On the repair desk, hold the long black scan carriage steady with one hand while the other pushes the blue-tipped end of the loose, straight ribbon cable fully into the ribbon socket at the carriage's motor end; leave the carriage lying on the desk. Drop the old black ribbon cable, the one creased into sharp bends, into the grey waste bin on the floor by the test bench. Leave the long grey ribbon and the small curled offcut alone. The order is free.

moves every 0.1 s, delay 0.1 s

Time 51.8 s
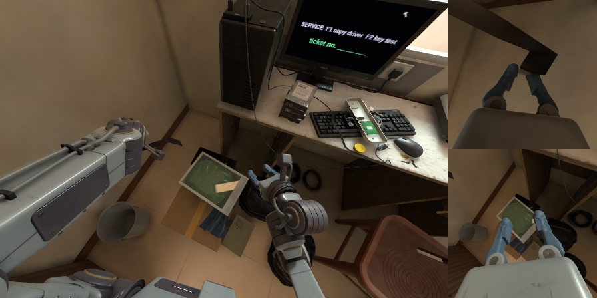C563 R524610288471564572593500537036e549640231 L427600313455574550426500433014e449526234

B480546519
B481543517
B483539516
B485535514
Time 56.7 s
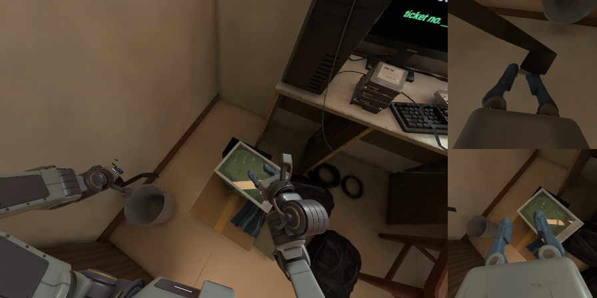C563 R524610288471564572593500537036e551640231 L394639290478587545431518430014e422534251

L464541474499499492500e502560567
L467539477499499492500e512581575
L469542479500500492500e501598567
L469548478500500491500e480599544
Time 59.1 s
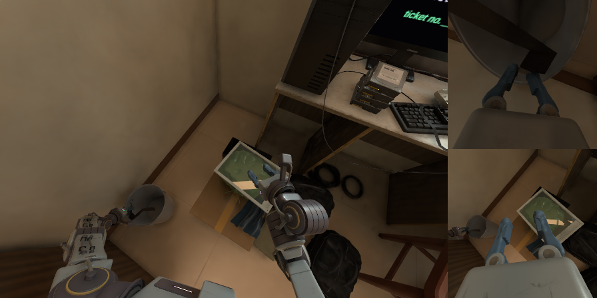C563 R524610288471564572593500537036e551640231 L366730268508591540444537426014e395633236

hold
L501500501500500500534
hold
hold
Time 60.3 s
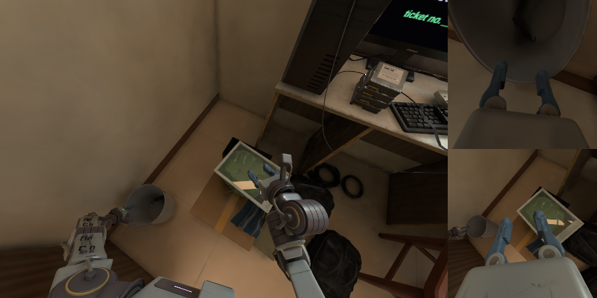C563 R524610288471564572593500537036e551640231 L365730269507591540443537426048e395632239

L508472504498499507500
L512460505496499510500e508445564
L514451505495498512500e512436562
L515445504494498514500e523437558
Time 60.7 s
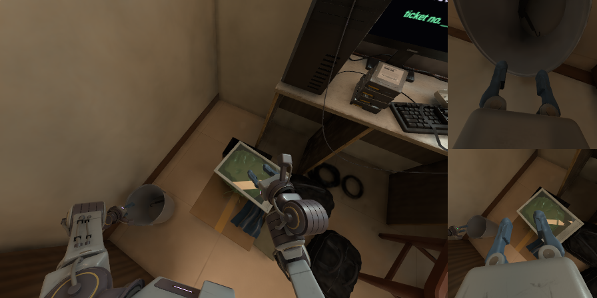C563 R524610288472564572593500537036e551640231 L368719270498593537441529424048e397617259

L515442505494498514500e532440551
L513440506495498515500
L510443507496498515500
L507453505496498513500
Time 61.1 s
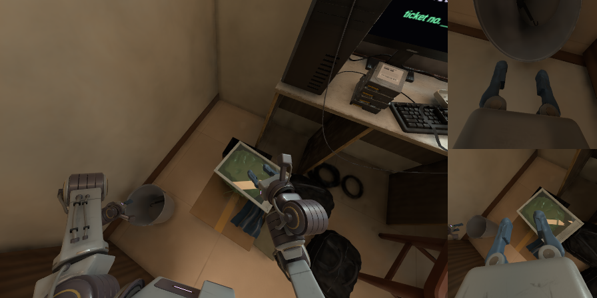C563 R524610288472564572593500537036e551640231 L373702272483593532440516422048e407599274

L504466503497498510500
L502480502
L501491501
hold
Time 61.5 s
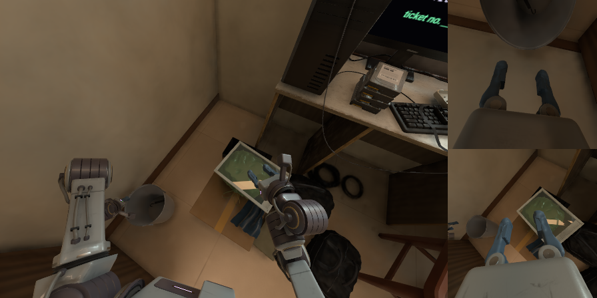C563 R524610288471564572593500537036e551640231 L374693273475592529440509420048e413591278

hold
hold
hold
hold
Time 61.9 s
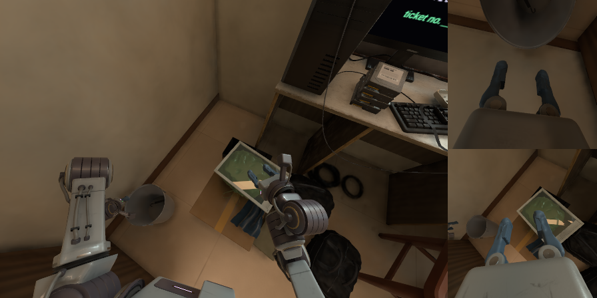C563 R524610288471564572593500537036e551640231 L374693273475592529440509420048e414591278

hold
hold
hold
hold
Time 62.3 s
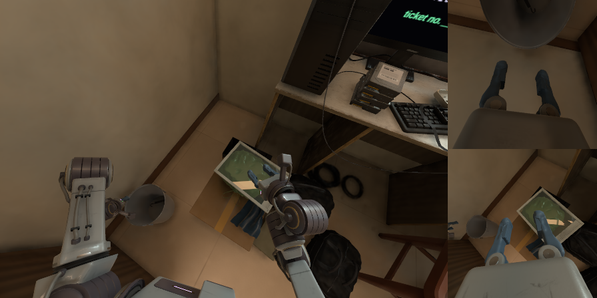C563 R524610288471564572593500537036e551640231 L374693273475592529440509420048e414591278

done
